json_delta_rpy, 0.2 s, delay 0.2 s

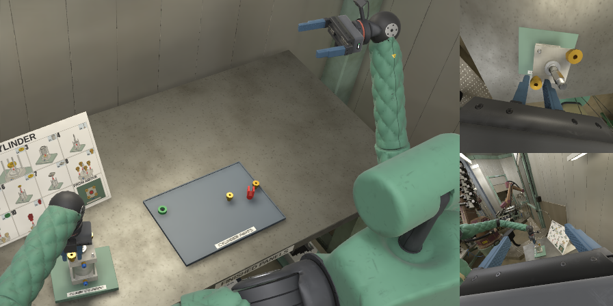R 731 -159 681, 7 99 -7, 100 -8 -6, 110. L 619 515 157, 0 0 -100, -19 -98 0, 28. Base. Camera -383 644 1656, 60 -33 -73, -37 -92 12

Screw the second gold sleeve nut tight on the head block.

{"left": {"position": {"x": 0.2, "y": -0.4, "z": 0.1}, "rotation": {"roll": -0.1, "pitch": 0.1, "yaw": 17.5}}}
